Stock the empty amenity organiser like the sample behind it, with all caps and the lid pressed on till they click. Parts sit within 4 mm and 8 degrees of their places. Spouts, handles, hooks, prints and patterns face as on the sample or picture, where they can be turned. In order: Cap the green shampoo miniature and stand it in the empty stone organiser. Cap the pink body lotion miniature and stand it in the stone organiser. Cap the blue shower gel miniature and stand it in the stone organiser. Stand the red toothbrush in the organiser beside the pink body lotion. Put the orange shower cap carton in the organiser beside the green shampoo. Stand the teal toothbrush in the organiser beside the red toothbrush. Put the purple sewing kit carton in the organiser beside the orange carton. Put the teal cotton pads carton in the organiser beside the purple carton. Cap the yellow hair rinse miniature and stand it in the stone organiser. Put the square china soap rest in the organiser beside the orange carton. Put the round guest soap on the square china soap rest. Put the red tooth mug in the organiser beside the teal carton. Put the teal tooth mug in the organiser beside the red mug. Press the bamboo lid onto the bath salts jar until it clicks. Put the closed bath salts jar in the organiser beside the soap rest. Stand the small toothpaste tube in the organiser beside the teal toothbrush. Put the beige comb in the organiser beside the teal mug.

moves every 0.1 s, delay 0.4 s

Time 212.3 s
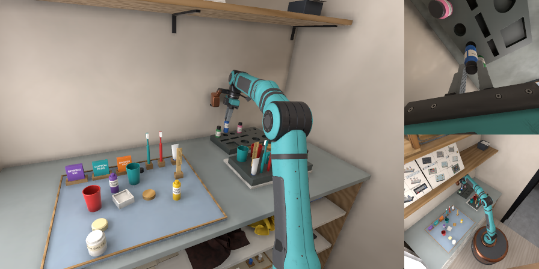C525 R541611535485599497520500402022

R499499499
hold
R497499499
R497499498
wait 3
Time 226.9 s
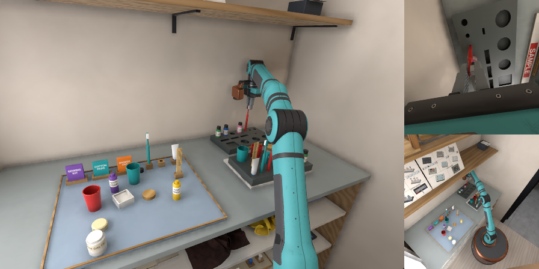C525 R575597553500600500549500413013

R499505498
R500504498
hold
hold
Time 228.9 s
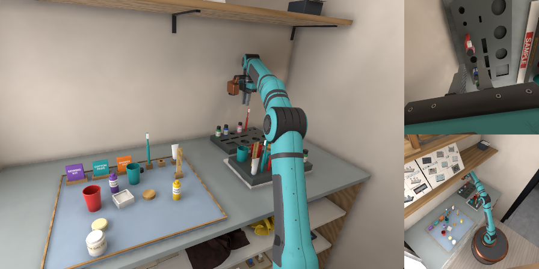C525 R565589546501600501549500413022

R438507461
R438508462500501499500
R438508462501501499500
R438509463
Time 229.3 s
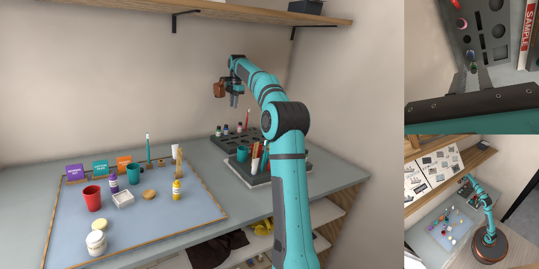C525 R543591532503600502548500412022

R438509463501500499500
R438509463
R438509464501500499500
R438508464501501499500
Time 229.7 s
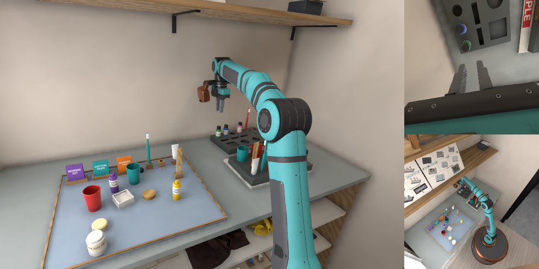C525 R526594522504600502547500412022

R438509463
R438509463501501499506
R439509462
R440509462501501499500
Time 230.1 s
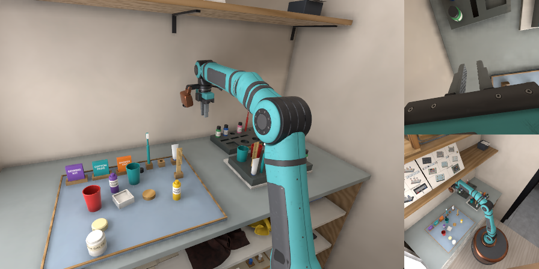C525 R503597508506600503547500412022

R441510461500501499500
R441510461500501499500
R441510460500501499500
R443510458501501499500
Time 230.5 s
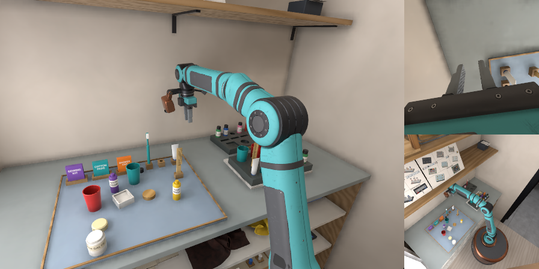C525 R484601496507600504546500411028

R445509456501502499500
R447509453
R449508451500501499500
R451509449500501499500
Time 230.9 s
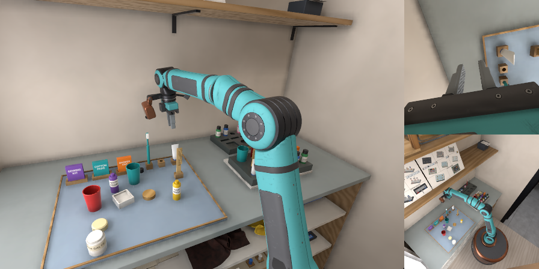C525 R464604483509599505545500411028

R454508446500501499500
R456508445
R459508445500501500500
R462509447500501499500
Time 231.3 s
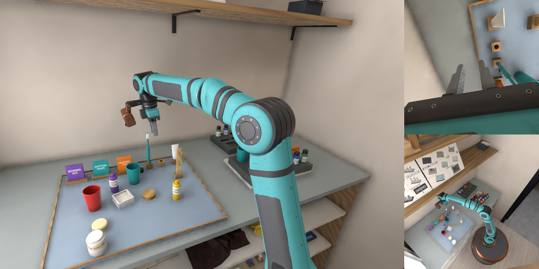C525 R448608467511599505544500410028

R467510454
R473511462
R483511475500501500500
R491511485
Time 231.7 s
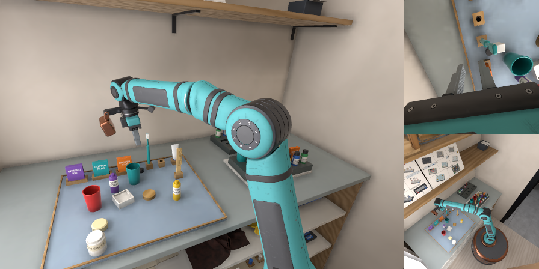C525 R434611449512599506542500409028

R497508494
hold
hold
R501498499
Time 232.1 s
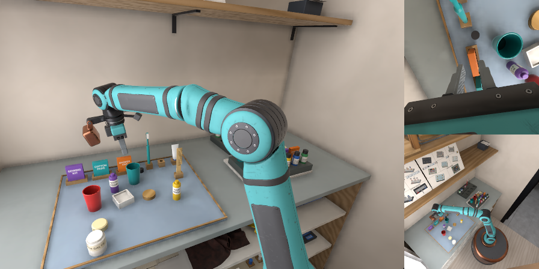C525 R427615439513599506542500409028

hold
hold
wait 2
R503499500
R503499501
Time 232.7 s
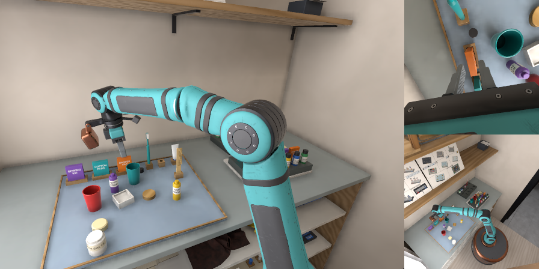C525 R426616439513599506541500409028

hold
hold
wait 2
R501502499
R501507499
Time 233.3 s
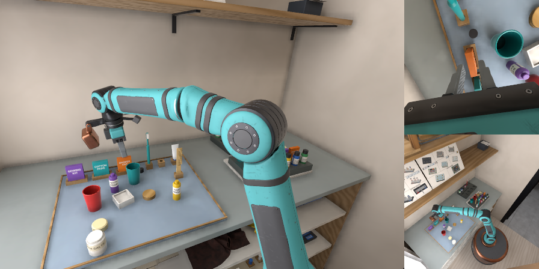C525 R427616439513599506541500409028

R501516499
R501522499
R502523499
R501520500
R502515500
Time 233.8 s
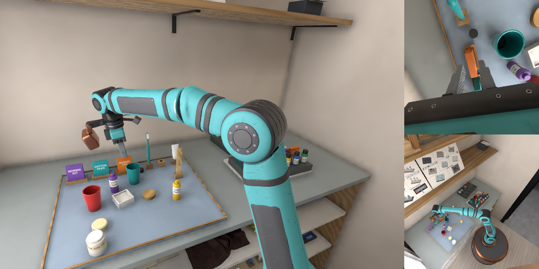C525 R426618439513599506541500409028

R501510500
R501505500
hold
hold
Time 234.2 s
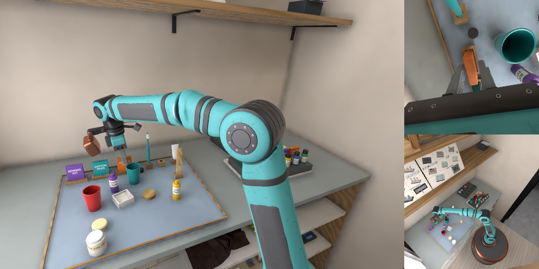C525 R427625439513599506541500409028

R501499499500500500485
hold
hold
hold
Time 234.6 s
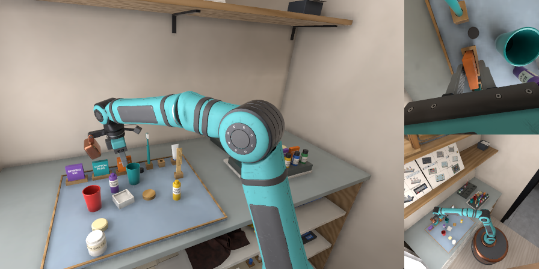C525 R427627439513599506541500409028

R502497500
R502491500
R502483500
R504473503
R509466509500499501500
